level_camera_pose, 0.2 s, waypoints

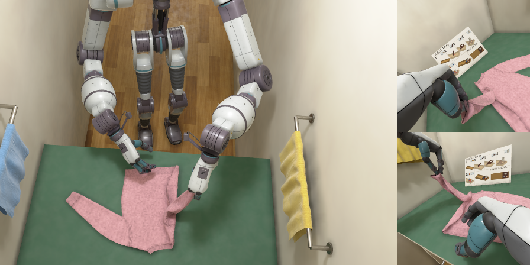R -44 1513 643, 71 70 9, 13 -1 -99, 60, tips 21 18 153, 30 98 155, 6 98 154. L 135 1353 454, 0 100 -1, 22 1 98, 0, tips 20 -42 152, 26 -59 154, 7 -57 153. Base. Camera 2385, 10 88 46, 99 -11 0
R489878411571570509513499401060t500500500i500500500m500500500 L534838364500600499522501598000t500500500i500500500m500500500 B500500500

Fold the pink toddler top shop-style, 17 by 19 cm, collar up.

R489878411571570509513500401060i500500501 L543846364500600499522501598000t504476492i502515494m500505497
